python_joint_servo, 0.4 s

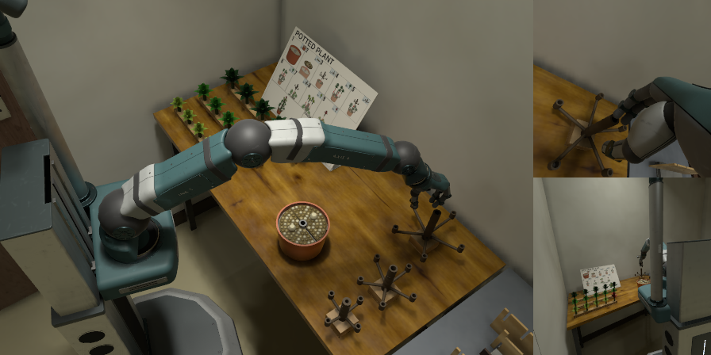R joints 9 51 61 31 -5, 794 -102 955, -2 -5 -100, 100 -8 -1, 35, tips 15 22 125, 24 72 125, 7 72 125. Torso joints 598. Base. Camera 180 -699 1976, 19 61 -77, 96 -30 0
arm.servo_j([0.154, 0.894, 1.065, 0.547, -0.087])
arm.gripper.move(0.035)
arm.move_thumb(0.015, 0.022, 0.125)
arm.move_index(0.024, 0.072, 0.125)
arm.move_middle(0.007, 0.072, 0.125)
torso.move(0.598)
base.move(0.000, 0.000, 0.000)

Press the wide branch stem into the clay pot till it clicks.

arm.servo_j([0.162, 1.087, 0.750, 0.660, -0.084])
arm.gripper.move(0.036)
arm.move_index(0.023, 0.072, 0.125)
